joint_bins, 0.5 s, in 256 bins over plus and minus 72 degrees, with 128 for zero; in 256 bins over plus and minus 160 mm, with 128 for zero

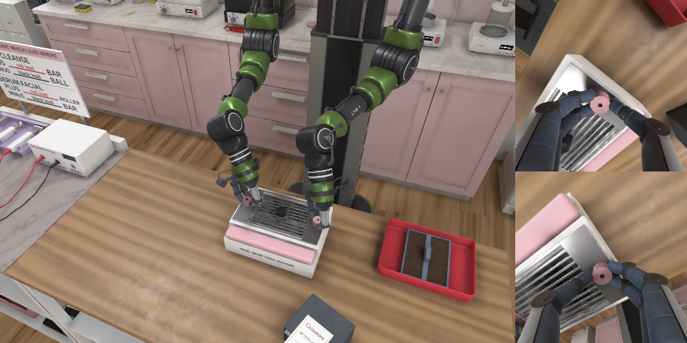R joints -7 9 76 36 -64 115, 540 -106 107, -1 0 -100, -47 -88 1, 18, tips 0 -18 144, 12 17 145, -12 16 145. L joints -21 8 76 -36 -65 -115, 538 105 108, -1 0 -100, 83 56 -1, 18, tips 0 18 145, 12 -16 146, -12 -17 146. Torso joints 826. Base. Camera 1162 241 887, -65 -32 -69, -41 91 -5

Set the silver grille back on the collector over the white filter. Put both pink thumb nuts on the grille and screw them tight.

128 128 128 129 127 126 9 128 115 133 128 137 132 128 136 131 128 128 127 127 127 130 9 128 142 133 128 118 132 128 118 132 128 128 128 128
